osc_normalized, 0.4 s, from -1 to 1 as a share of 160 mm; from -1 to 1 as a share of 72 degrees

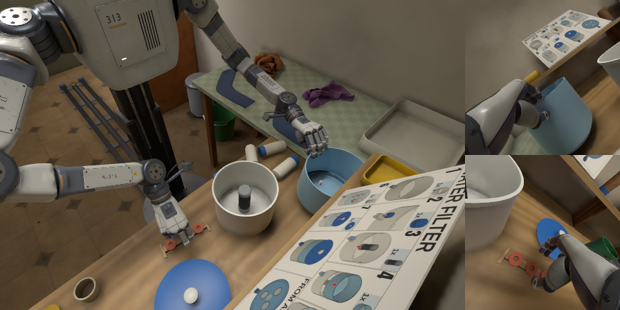R 455 -174 63, 0 0 -100, 99 -17 0, 54, tips 15 12 124, 24 81 125, 6 82 126, -10 40 66, -21 39 60. L 579 300 145, 67 -24 -70, -66 24 -71, 5, tips 16 -37 124, 21 -59 125, 4 -53 125, -12 -55 122, -28 -67 109. Base. Camera 803 -268 781, -49 44 -75, 68 73 -2

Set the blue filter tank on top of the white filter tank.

[0.000, 0.000, 0.000, 0.000, 0.000, 0.000, -0.13, 0.000, 0.000, 0.000, 0.000, 0.000, 0.000, 0.000, 0.000, 0.000, 0.000, 0.000, 0.000, 0.000, 0.000, 0.000, -0.322, 0.468, 0.071, -0.002, 0.001, 0.004, 1.00, 0.000, 0.000, 0.000, 0.000, 0.000, 0.000, 0.000, 0.000, 0.000, 0.000, 0.000, 0.000, 0.000, 0.000, 0.000, 0.000, 0.000, 0.000]
